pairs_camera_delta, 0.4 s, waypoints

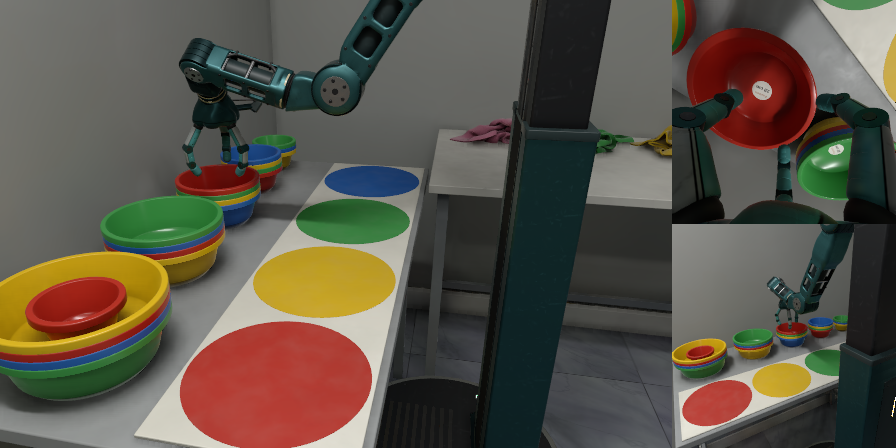R -250 -128 1166, 0 90 44, -2 44 -90, 92, tips 0 -61 153, 44 25 152, -45 26 153. Base. Camera 495, -1 -91 -40

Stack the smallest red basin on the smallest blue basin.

position x=-11 y=+42 z=-93 rotation rx=+0.3 ry=+4.8 rz=+1.9 grip=-34 thumb thumb_x=+0 thumb_y=+16 thumb_z=+0 index index_x=-17 index_y=-9 index_z=+0 middle middle_x=+17 middle_y=-10 middle_z=+0 | base forward=+0 left=+0 turn_left=+0.0
